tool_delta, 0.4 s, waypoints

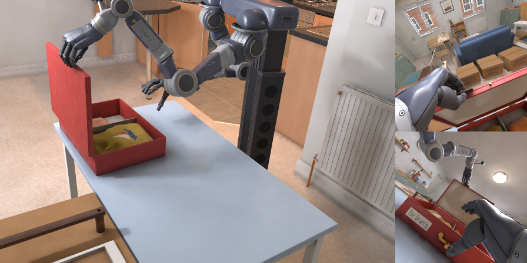R -145 650 1454, -47 58 -67, -33 -81 -47, 96, tips 15 -12 123, 21 106 124, 4 106 125, -13 107 122, -28 105 102. L -374 391 1155, -30 93 21, 80 12 59, 4, tips 16 -41 122, 21 -59 125, 4 -60 124, -12 -60 121, -28 -59 109. Base. Camera 776, 3 48 88, 100 -6 0

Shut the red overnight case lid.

R500500500500500500500t500500500i500500500m500499500r500500500l500499500 L500544500507501506505t500503501i500499500m500499501r500501499l500501500 B500500500
